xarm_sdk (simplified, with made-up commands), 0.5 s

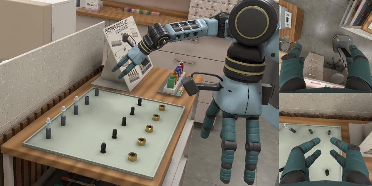R 514 -443 1000, 62 -18 -77, -27 -96 1, 23, tips 19 -20 131, 19 20 131, -19 20 131, -19 -20 131. L 357 403 1162, 0 0 -100, 0 -100 0, 112, tips 19 66 131, 19 -66 131, -19 -66 131, -19 66 131. Base. Camera 564 903 1459, -10 -92 -38, -99 6 10
right.set_servo_cartesian([514.2, -443.4, 999.7, 179.4, -39.8, -15.4])
right.set_gripper_position(179)
right.move_thumb(18.6, -20.1, 130.7)
right.move_index(18.6, 19.6, 131.2)
right.move_middle(-18.6, 19.8, 130.9)
right.move_ring(-18.6, -19.6, 131.2)
left.set_servo_cartesian([357.5, 403.3, 1162.0, -179.9, 0.1, 0.0])
left.set_gripper_position(850)
left.move_thumb(18.6, 66.1, 131.0)
left.move_index(18.6, -66.1, 131.0)
left.move_middle(-18.6, -66.1, 131.0)
left.move_ring(-18.6, 66.1, 131.0)
base.move(0.0, 0.0, 0.0)

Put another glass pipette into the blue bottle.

right.set_servo_cartesian([622.1, -348.7, 999.4, 180.1, -39.9, -9.1])
right.set_gripper_position(178)
right.move_thumb(18.6, -20.0, 130.8)
right.move_index(18.6, 19.5, 131.3)
right.move_middle(-18.6, 19.1, 131.1)
right.move_ring(-18.6, -18.9, 131.4)
left.set_servo_cartesian([357.4, 403.4, 1162.0, -180.0, 0.2, 0.0])
base.move(0.1, 0.1, 0.0)
